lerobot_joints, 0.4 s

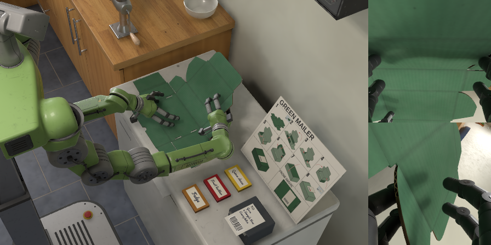R joints 6 23 24 39 103 -79 -103, 712 -36 97, 47 86 -18, -44 41 80, 34, tips 18 -26 147, 18 24 147, -18 24 147, -18 -25 147. L joints -24 -16 17 109 1 -75 -45, 543 77 29, 78 -1 -63, 1 100 0, 119, tips 19 68 147, 18 -68 146, -18 -68 146, -18 68 146. Torso joints 704. Base. Camera -55 -1093 1623, 31 53 -79, 88 -48 2
{"right_j1.pos": 6.1, "right_j2.pos": 23.5, "right_j3.pos": 23.5, "right_j4.pos": 39.4, "right_j5.pos": 102.6, "right_j6.pos": -79.3, "right_j7.pos": -102.6, "right_grip.pos": 27, "right_thumb_x.pos": 18.1, "right_thumb_y.pos": -25.8, "right_thumb_z.pos": 147.0, "right_index_x.pos": 18.4, "right_index_y.pos": 24.2, "right_index_z.pos": 146.6, "right_middle_x.pos": -18.4, "right_middle_y.pos": 24.2, "right_middle_z.pos": 146.5, "right_ring_x.pos": -18.4, "right_ring_y.pos": -24.6, "right_ring_z.pos": 146.7, "left_j1.pos": -23.7, "left_j2.pos": -15.7, "left_j3.pos": 17.2, "left_j4.pos": 109.3, "left_j5.pos": 1.0, "left_j6.pos": -74.6, "left_j7.pos": -45.1, "left_grip.pos": 95, "left_thumb_x.pos": 18.6, "left_thumb_y.pos": 67.7, "left_thumb_z.pos": 146.5, "left_index_x.pos": 18.4, "left_index_y.pos": -67.6, "left_index_z.pos": 146.4, "left_middle_x.pos": -18.4, "left_middle_y.pos": -67.8, "left_middle_z.pos": 146.3, "left_ring_x.pos": -18.4, "left_ring_y.pos": 67.9, "left_ring_z.pos": 146.3, "t1.pos": 704.0, "forward.pos": 0.0, "left.pos": 0.0, "turn_left.pos": 0.0}

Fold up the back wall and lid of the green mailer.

{"right_j1.pos": 8.5, "right_j2.pos": 28.1, "right_j3.pos": 19.0, "right_j4.pos": 38.5, "right_j5.pos": 111.4, "right_j6.pos": -98.1, "right_j7.pos": -118.5, "right_grip.pos": 25, "right_thumb_x.pos": 18.7, "right_thumb_y.pos": -23.7, "right_thumb_z.pos": 146.0, "right_index_x.pos": 18.4, "right_index_y.pos": 24.2, "right_index_z.pos": 146.7, "right_middle_x.pos": -18.4, "right_middle_y.pos": 23.6, "right_middle_z.pos": 146.0, "right_ring_x.pos": -18.4, "right_ring_y.pos": -25.4, "right_ring_z.pos": 146.6, "left_j1.pos": -23.5, "left_j2.pos": -15.4, "left_j3.pos": 16.1, "left_j4.pos": 107.6, "left_j5.pos": 0.7, "left_j6.pos": -73.4, "left_j7.pos": -44.5, "left_grip.pos": 83, "left_thumb_x.pos": 24.2, "left_thumb_y.pos": 63.6, "left_thumb_z.pos": 147.5, "left_index_x.pos": 18.4, "left_index_y.pos": -69.3, "left_index_z.pos": 146.8, "left_middle_x.pos": -18.4, "left_middle_y.pos": -67.9, "left_middle_z.pos": 146.2, "left_ring_x.pos": -18.4, "left_ring_y.pos": 67.9, "left_ring_z.pos": 146.2, "t1.pos": 702.9, "forward.pos": -0.1, "left.pos": 0.0, "turn_left.pos": 0.0}
